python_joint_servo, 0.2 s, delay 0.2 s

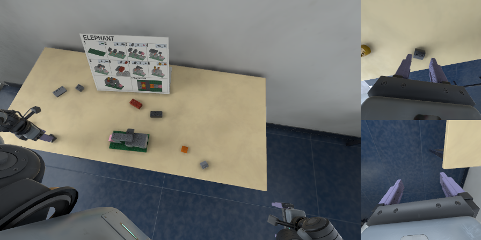R joints -15 5 7 122 20 -109 32, 329 -330 137, 0 0 -100, 84 54 0, 94. L joints 37 99 -128 84 1 14 -92, -8 699 59, 0 0 -100, 6 -100 0, 47. Torso joints 515. Base. Camera 205 34 863, 29 22 -93, 60 -80 0
right.servo_j([-0.258, 0.080, 0.125, 2.129, 0.355, -1.900, 0.560])
right.gripper.move(0.094)
left.servo_j([0.650, 1.736, -2.237, 1.465, 0.013, 0.237, -1.611])
left.gripper.move(0.047)
torso.move(0.515)
base.move(0.000, 0.000, 0.000)

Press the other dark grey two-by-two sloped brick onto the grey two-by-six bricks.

right.servo_j([-0.258, 0.079, 0.125, 2.127, 0.356, -1.898, 0.559])
left.servo_j([0.578, 1.663, -2.251, 1.396, 0.106, 0.252, -1.597])
torso.move(0.516)
